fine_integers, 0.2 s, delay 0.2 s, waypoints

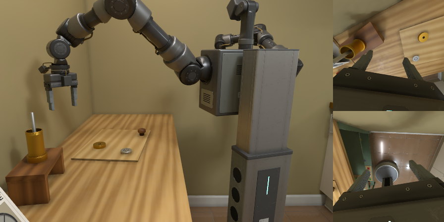R 606 -181 1082, 0 0 -100, 0 -100 0, 110. L 86 764 1087, 0 0 -100, 63 -78 -1, 84. Base. Camera -897 639 1283, 93 -28 -23, -28 -96 0
60642,-18079,108155,31411,-6,3,11000,8593,76390,108732,-29550,-10507,10,8450,0,0,0

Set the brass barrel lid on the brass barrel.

60670,-18124,108217,31415,-5,-2,11000,15610,71529,102452,-29268,-11281,10,8450,0,-2,-11
